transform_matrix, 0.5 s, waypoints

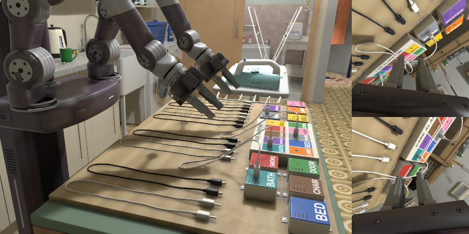R 552 -86 143, 79 0 -61, 46 66 60, 26. L 563 168 144, 73 -7 -68, 57 62 55, 26. Base. Camera 701 -860 390, -30 90 -32, 95 32 0
right matrix: -0.405 0.461 0.790 0.552 0.756 0.655 0.005 -0.086 -0.515 0.599 -0.613 0.143; gripper: 0.026
left matrix: -0.379 0.567 0.731 0.563 0.784 0.617 -0.073 0.168 -0.492 0.545 -0.678 0.144; gripper: 0.026
base: 0.000 0.000 0.000

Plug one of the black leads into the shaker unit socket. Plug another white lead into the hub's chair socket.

right matrix: -0.705 0.039 0.708 0.565 0.033 0.999 -0.023 -0.064 -0.709 0.007 -0.705 0.071
left matrix: -0.707 0.017 0.707 0.565 0.018 1.000 -0.005 0.190 -0.707 0.009 -0.707 0.071
